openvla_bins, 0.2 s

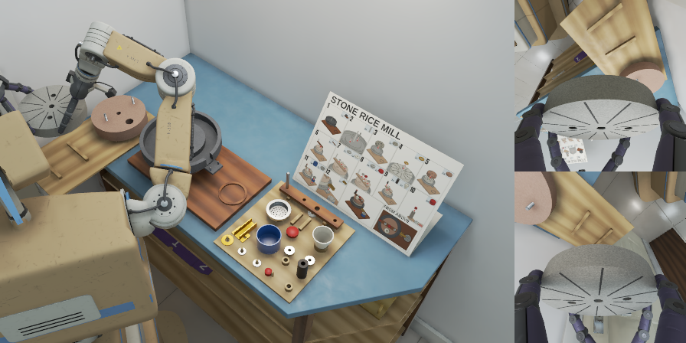R -517 -171 1401, -51 53 68, -8 75 -65, 126, tips 0 -80 144, 0 77 145. L -623 -167 1394, 50 45 74, -25 -74 62, 126, tips 0 79 144, 0 -79 145. Base. Camera 1229, 0 -64 -77

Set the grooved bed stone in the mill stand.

128 128 128 128 128 129 255 128 128 128 128 128 128 128 128 128 128 128 128 255 128 128 128 128 128 128 137 140 106
